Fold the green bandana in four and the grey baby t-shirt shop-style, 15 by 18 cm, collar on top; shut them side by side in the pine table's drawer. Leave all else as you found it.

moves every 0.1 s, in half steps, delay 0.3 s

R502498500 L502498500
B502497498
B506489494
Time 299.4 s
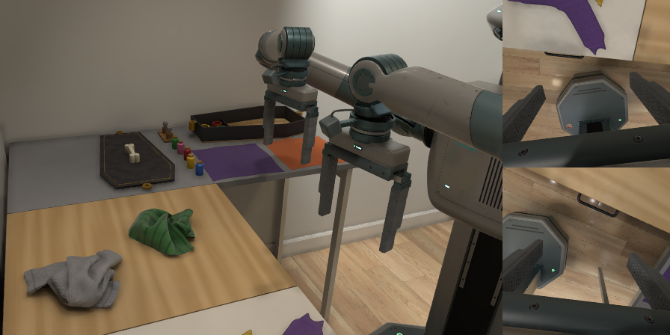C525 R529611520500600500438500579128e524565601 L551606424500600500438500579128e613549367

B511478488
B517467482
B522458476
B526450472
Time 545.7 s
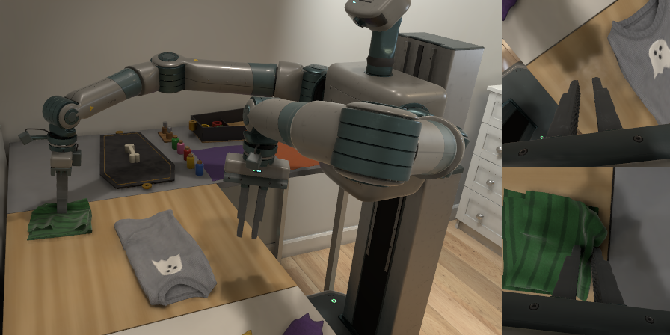C525 R384661521491599496471501596015e447581587 L506637464492600497400492502020e545551391

R502498501500500500497
hold
R502500501500500500497
hold
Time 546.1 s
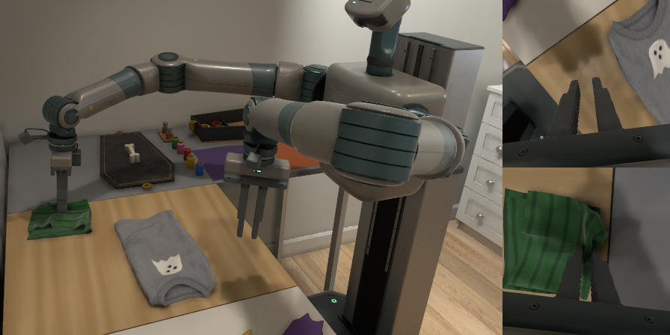C525 R384661521491599496471501596010e447581587 L506637464492600497400492502020e545551391

hold
hold
hold
hold
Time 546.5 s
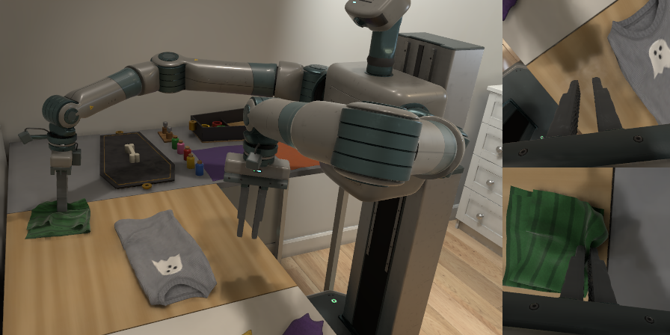C525 R384661521491599496471501596006e447581587 L506637464492600497400492502020e545551391

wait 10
R503492497
R507480492
R510464484
R513450479499500502500
R515442475499502502495
R516438472499504502500
R518438470499504502500
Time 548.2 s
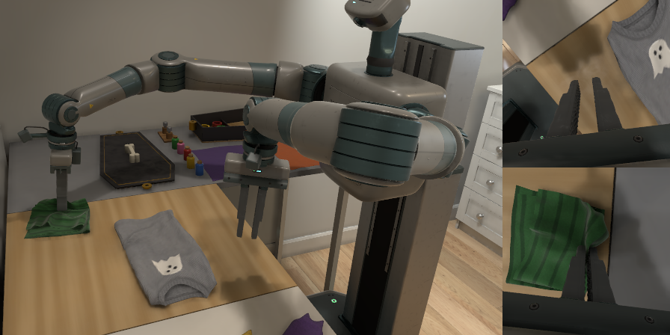C525 R385658520491599496471501596004e447578587 L506637464492600497400492502020e545551391

R517440468499506502500
R519440468499506502500
R519440468497508501500
R518438470497514501500
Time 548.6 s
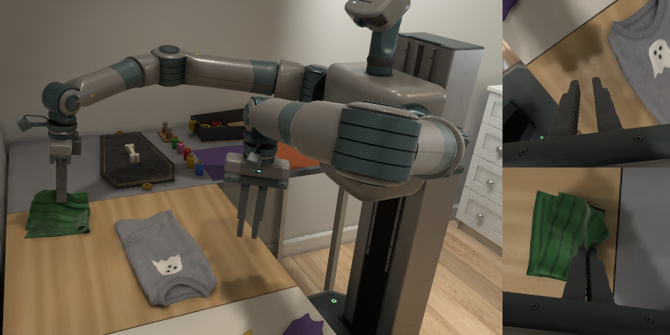C525 R387648515490599496473501596003e447573585 L506637464492600497400492502020e545551391

R519436475496522501500
R520436477496530501500
R522434480494536500500
R523436482494538500500
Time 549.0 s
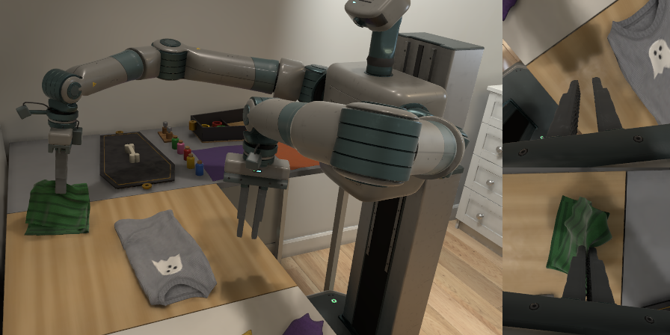C525 R390638510488599495480502598003e448568582 L506637464492600497400492502020e545551391

R523436487494540500500
R525440489494542500500e510462497
R523444493494544500500
R522452499492546499500
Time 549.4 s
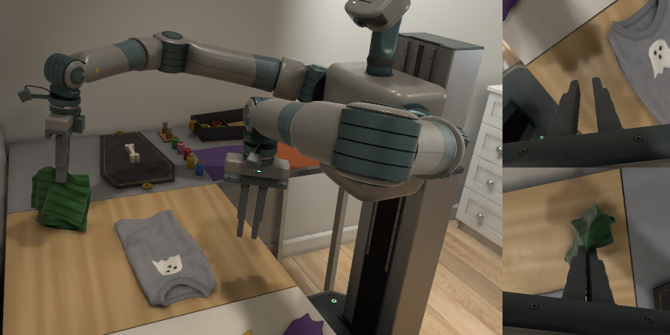C525 R393629507487599495497505600003e449563582 L506637464492600497400492502020e545551391

R521458501492546499500
R520464505492546497500
R520466505492546497500
R521468505492546497500
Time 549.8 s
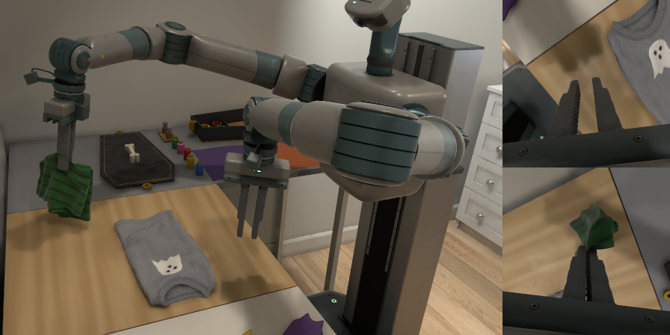C525 R396621506486599494521509597003e451557583 L506637464492600497400492502020e545551391

R521470505492546497500
R521470507492546497500
R521472507492544497500
R521474507492544497500
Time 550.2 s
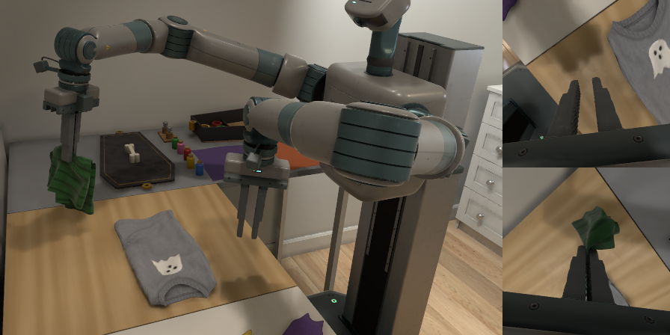C525 R399615506485599494547513587003e451554585 L506637464492600497400492502020e545551391

R523478508492544497500
R523480508492546497500
R524482510492546497500
R524484510492546497500
